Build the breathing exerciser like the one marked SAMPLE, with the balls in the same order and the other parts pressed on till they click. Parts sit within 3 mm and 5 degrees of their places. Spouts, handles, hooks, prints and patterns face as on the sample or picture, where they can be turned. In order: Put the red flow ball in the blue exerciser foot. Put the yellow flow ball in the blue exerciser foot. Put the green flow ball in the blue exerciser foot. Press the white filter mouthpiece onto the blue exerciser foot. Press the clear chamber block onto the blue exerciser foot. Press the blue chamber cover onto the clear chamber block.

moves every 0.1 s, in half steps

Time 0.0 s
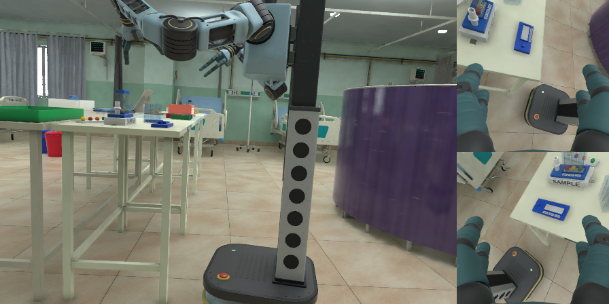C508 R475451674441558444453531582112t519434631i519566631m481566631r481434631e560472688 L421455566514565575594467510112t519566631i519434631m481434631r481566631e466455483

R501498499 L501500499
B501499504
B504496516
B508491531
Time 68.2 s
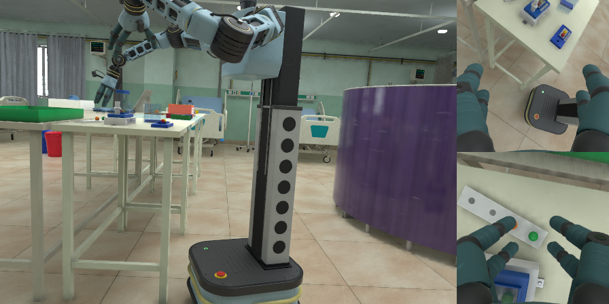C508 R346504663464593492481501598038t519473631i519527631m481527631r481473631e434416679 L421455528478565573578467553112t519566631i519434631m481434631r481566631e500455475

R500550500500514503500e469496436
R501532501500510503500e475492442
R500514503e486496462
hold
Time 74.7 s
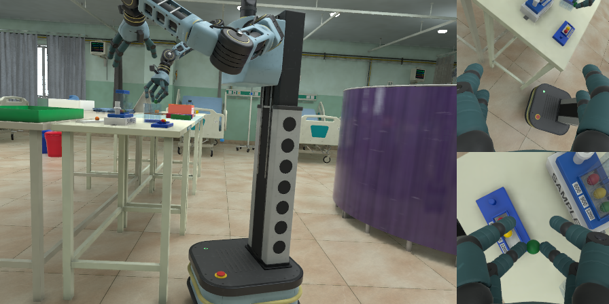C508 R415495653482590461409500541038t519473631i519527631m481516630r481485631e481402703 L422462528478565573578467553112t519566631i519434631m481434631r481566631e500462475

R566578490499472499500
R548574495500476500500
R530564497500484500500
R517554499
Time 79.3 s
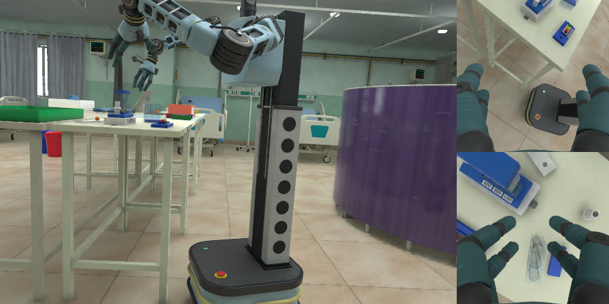C508 R387480680468593480442497581038t519473631i519527631m481527631r481473631e476399700 L422462528478565573578467553112t519566631i519434631m481434631r481566631e500462475

R415466557505498524500e484598550
R404466572507504525500e475620548
R402476586505512524500e463636537
R405492597505520521500e453646522
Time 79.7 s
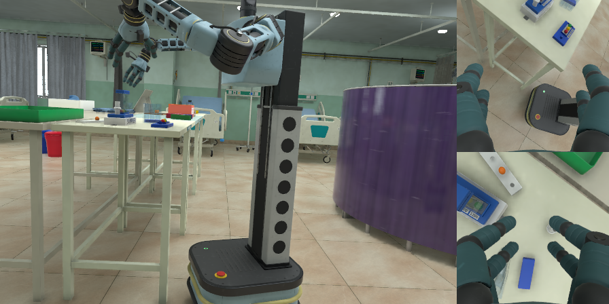C508 R370475693455588484444487582038t519473631i519527631m481527631r481473631e472418709 L421462528478565573578467553112t519566631i519434631m481434631r481566631e500462475

R416516600502528513500
R430544588500534503500
R449572567497536492500
R465592538494534483500e428612448
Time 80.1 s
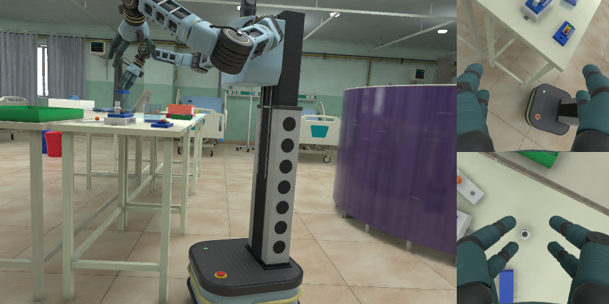C508 R358483708453588491461488591038t519473631i519527631m481527631r481473631e462443707 L421462528478565573578467553112t519566631i519434631m481434631r481566631e500462475

R478598512492530476500e431588439
R490594491490524475500e439572439
R496580478493518478500e450554446
R502558474496512483500e464538459
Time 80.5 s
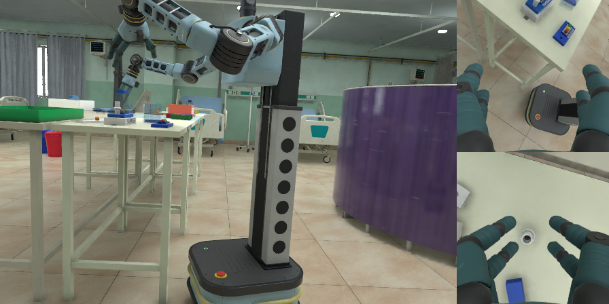C508 R356498707464593491472499596038t519473631i519527631m481527631r481473631e451457697 L421462528478565573578467553112t519566631i519434631m481434631r481566631e500462475

R503532481498506490500
hold
hold
hold
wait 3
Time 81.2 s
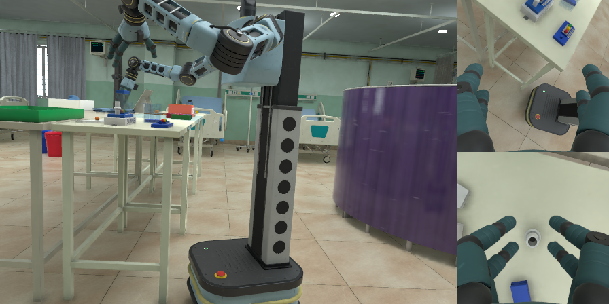C508 R356501706467594491474500597038t519473631i519527631m481527631r481473631e449459694 L421462528478565573578467553112t519566631i519434631m481434631r481566631e500462475

R504498498
hold
hold
hold
R503510497
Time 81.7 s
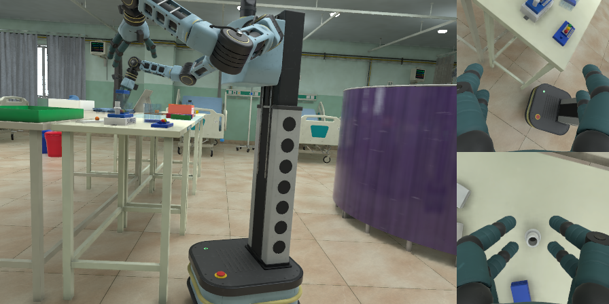C508 R356501706467594491474500597038t519473631i519527631m481527631r481473631e449459695 L421462528478565573578467553112t519566631i519434631m481434631r481566631e500462475

R501526499
R501544499
R503552500
R504546498
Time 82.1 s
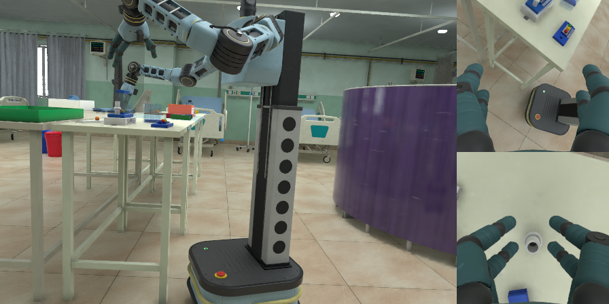C508 R356509706467594491474500596038t519473631i519527631m481527631r481473631e449461694 L421462528478565573578467553112t519566631i519434631m481434631r481566631e500462475

R503534500
R503518500
hold
hold
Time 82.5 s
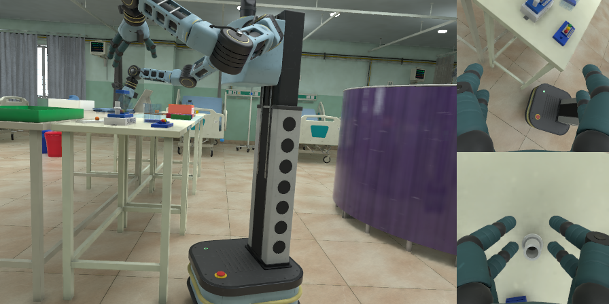C508 R356513706467594491474500597038t519473631i519527631m481527631r481473631e449463693 L421462528478565573578467553112t519566631i519434631m481434631r481566631e500462475

hold
Rm500493500r500507500
Rm500489499r500511499
Rm500485496r500515496
Rm500486495r500514495
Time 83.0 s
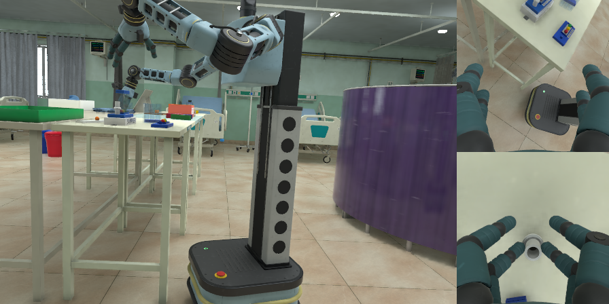C508 R356513706467594491474500597038t519473631i519527631m481517629r481483630e449463693 L421462528478565573578467553112t519566631i519434631m481434631r481566631e500462475

Rm500486495r500514495
Rm500486494r500514494
hold
hold
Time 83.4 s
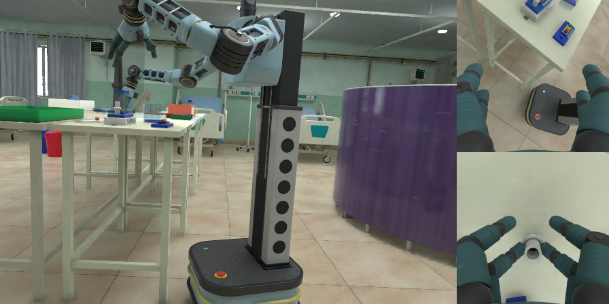C508 R356513706467594491474500597038t519473631i519527631m481515629r481484629e449463693 L421462528478565573578467553112t519566631i519434631m481434631r481566631e500462475

hold
R503484497501498499500
R503468497501496499500
R507440495500488500500
R510416493500480500500
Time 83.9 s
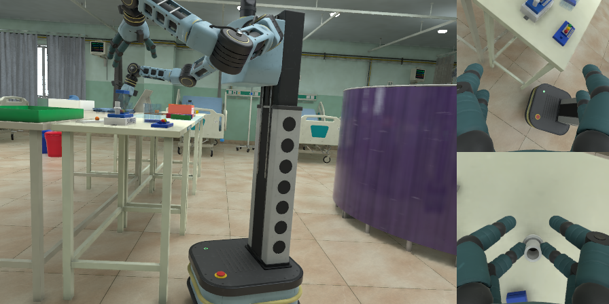C508 R356508705468594491471500596038t519473631i519527631m481515629r481484629e449461694 L421462528478565573578467553112t519566631i519434631m481434631r481566631e500462475

R519396482500472500500
R530386468500466500500
R545390451500464500500e517478523
R558402437499462499500
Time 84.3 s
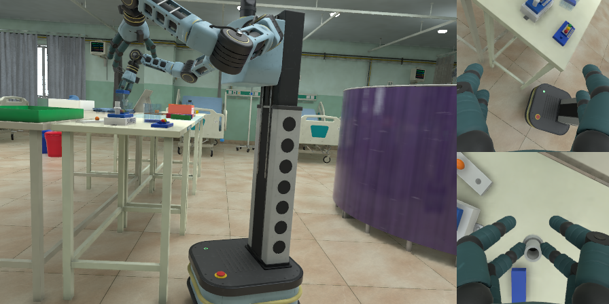C508 R360490701470594485454499589038t519473631i519527631m481515629r481484629e451456698 L421462528478565573578467553112t519566631i519434631m481434631r481566631e500462475

R570422421499462499500
R580444410499462499500
R587464403499462499500e549496532
R591482399499462499500e543506524
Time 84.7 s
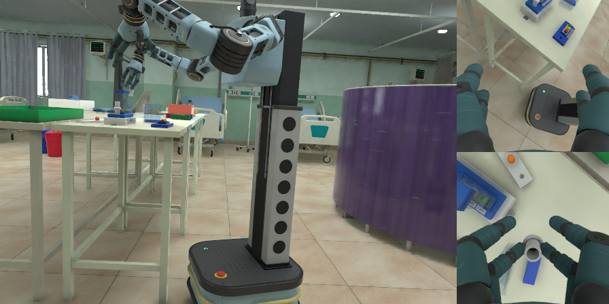C508 R373479686473594479436499577038t519473631i519527631m481515629r481484629e459453704 L421462528478565573578467553112t519566631i519434631m481434631r481566631e500462475

R590496396499462499500e536526511
R590508396500462497500e530538503
R591516399497462497500
R589522400497462497500
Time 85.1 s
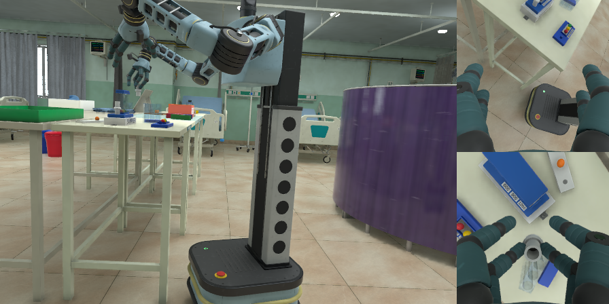C508 R387479668479594475420498561038t519473631i519527631m481515629r481484629e465459705 L421462528478565573578467553112t519566631i519434631m481434631r481566631e500462475

R588526401497462497500e523528499
R586528400500462497500e520510505
R588532399500462497500e517506505
R588534401499462499500
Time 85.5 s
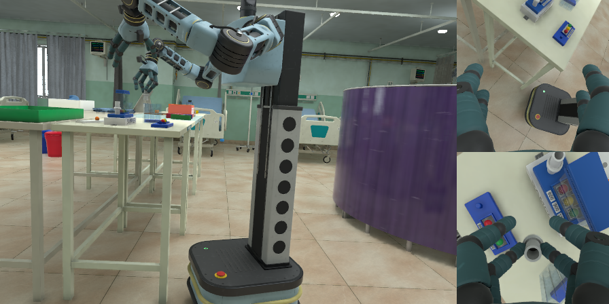C508 R402484651486595471409499541038t519473631i519527631m481515629r481484629e469463705 L421462528478565573578467553112t519566631i519434631m481434631r481566631e500462475

R587536403497462497500
R584538406497462497500
R577540410497466497500
R569542419499468499500
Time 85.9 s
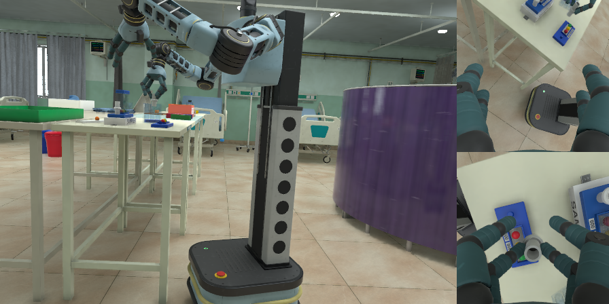C508 R416491635493595469402500520038t519473631i519527631m481515629r481484629e469464705 L422462528478565573578467553112t519566631i519434631m481434631r481566631e500462475

R559544432499472499500
R547546446499476499500
R534546463499484499500
R519544479497492500500
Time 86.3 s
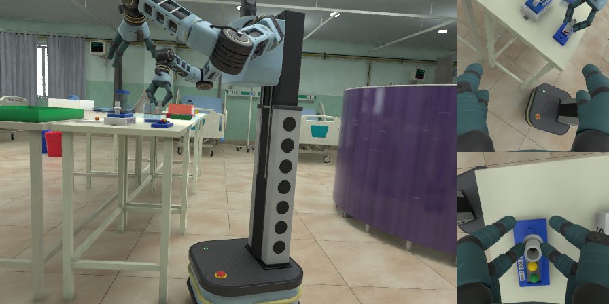C508 R424499625498595468400500506038t519473631i519527631m481515629r481484629e467465704 L422462528478565573578467553112t519566631i519434631m481434631r481566631e500462475

R511536491
R506526497
R503514500
hold
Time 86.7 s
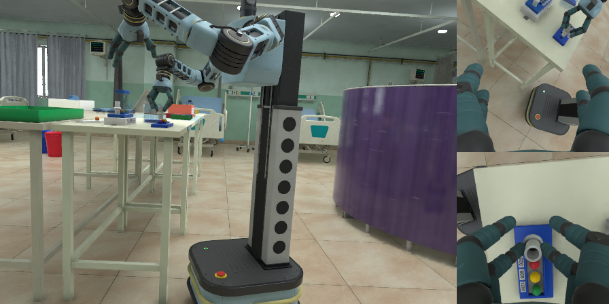C508 R426504623499594467400500505038t519473631i519527631m481515629r481484629e469467703 L422462528478565573578467553112t519566631i519434631m481434631r481566631e500462475

R501502501
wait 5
R501500501
hold
hold
R501504501e501508496
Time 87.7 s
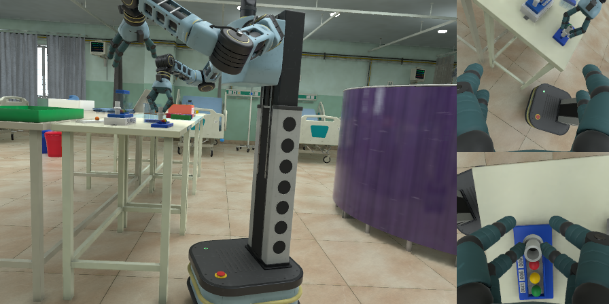C508 R425505624498594467400500505038t519473631i519527631m481515629r481484629e469467704 L422462528478565573578467553112t519566631i519434631m481434631r481566631e500462475

R501508501
R501514501
R503518500
R503520500
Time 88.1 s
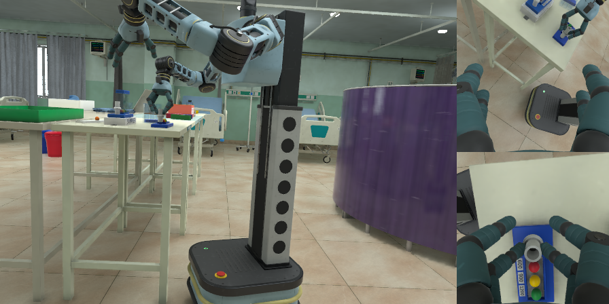C508 R425507624499594467400500505038t519473631i519527631m481515629r481484629e470468703 L422462528478565573578467553112t519566631i519434631m481434631r481566631e500462475

R503522500
R501522501
R501524501
R501526501
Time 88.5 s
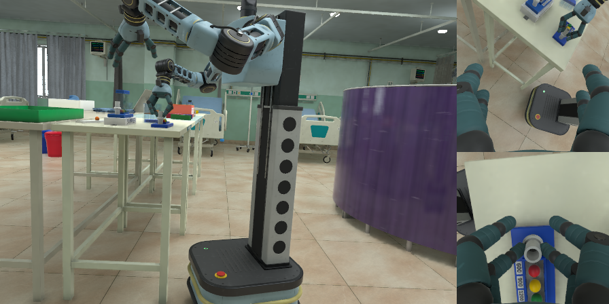C508 R425510624498595467400500505038t519473631i519527631m481515628r481484629e471468703 L422462528478564573578467553112t519566631i519434631m481434631r481566631e500462475

R501526501
R501526501
R501528501m500490497r500511497
hold
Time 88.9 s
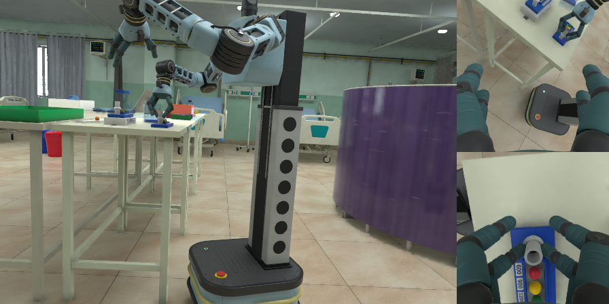C508 R426511624498595468400499505038t519473631i519527631m481516627r481485627e471469703 L422462527478564573578467553112t519566631i519434631m481434631r481566631e500462475

hold
Rr500510497
R500524503
Rm500493499r500506499
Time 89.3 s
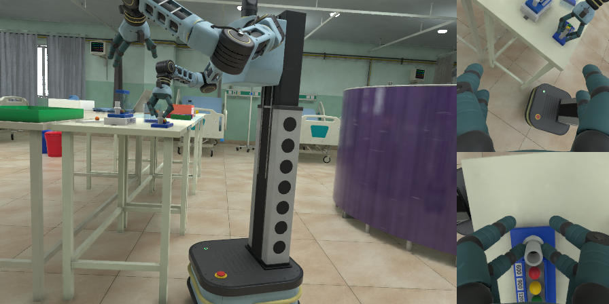C508 R426511624498595468400499505038t519473631i519527631m481516627r481485627e471469703 L422462527478564573578467553112t519566631i519434631m481434631r481566631e500462475

hold
Rm500494499r500505499
R500514503m500498500r500502500
R500504503t500499500i500501500m500501500r500499500
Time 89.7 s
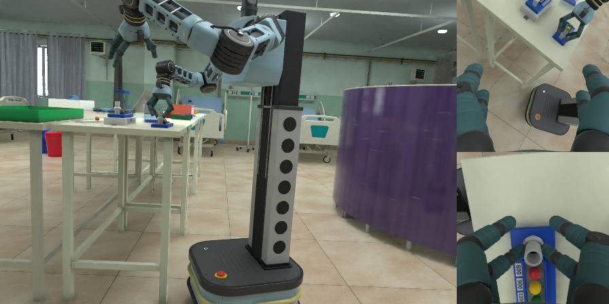C508 R426511624498595469400499505038t519473631i519527631m481516626r481484626e471469703 L422462527478564573578467553112t519566631i519434631m481434631r481566631e500462475

R500496503t500497500i500503500m500503501r500497501
R501490501t500495500i500505500m500505501r500496501
R501490501t500495500i500505500m500513503r500488503
Ri500504500m500513504r500484504
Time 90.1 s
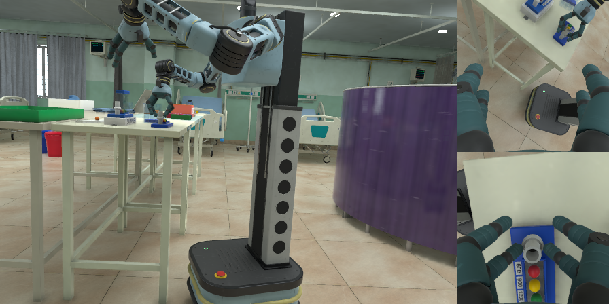C508 R425510624498595468400500505047t519468631i519531631m481524628r481477628e471468703 L421462528478565573578467553112t519566631i519434631m481434631r481566631e500462475

R503496500m500511503r500488503
Rm500506502 L503500500
hold
R501498501m500502501r500499501
R501488501
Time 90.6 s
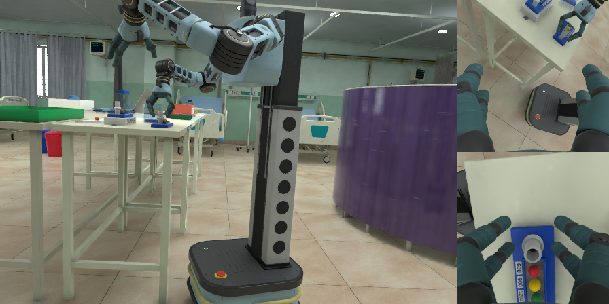C508 R425510624498594467400500505049t519467631i519533631m481532631r481468631e471468703 L422462528478565573578467553112t519566631i519434631m481434631r481566631e500462475

R503474503
R498458514500506500500e499490504
R491448533500516500500e512486511
R483448560500528500500e535498513
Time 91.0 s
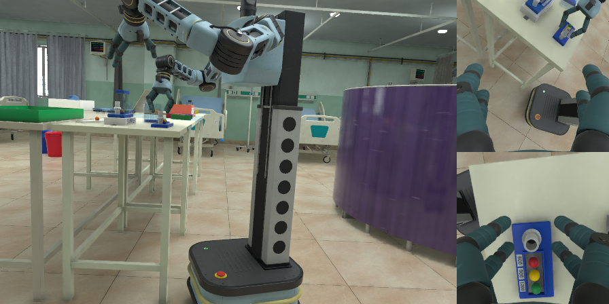C508 R425504626497594467400500508049t519467631i519533631m481533631r481467631e471466704 L422462528478565573578467553112t519566631i519434631m481434631r481566631e500462475

R477456582500538500500
R471464596500544500500
R470470603500548500500
R468474606500548500500
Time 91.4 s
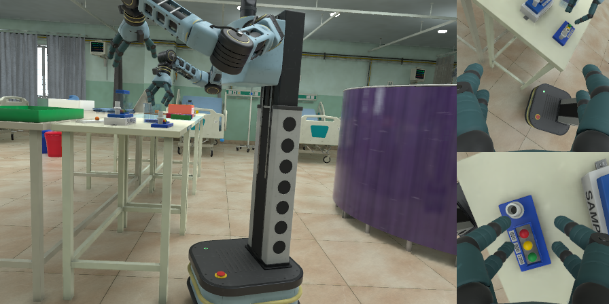C508 R420497641490594468405500532049t519467631i519533631m481533631r481467631e481470705 L422462528478564573578467553112t519566631i519434631m481434631r481566631e500462475

R468478606501550501500
R468480606503548500500
R469480605503548500500
R466482605503548500500
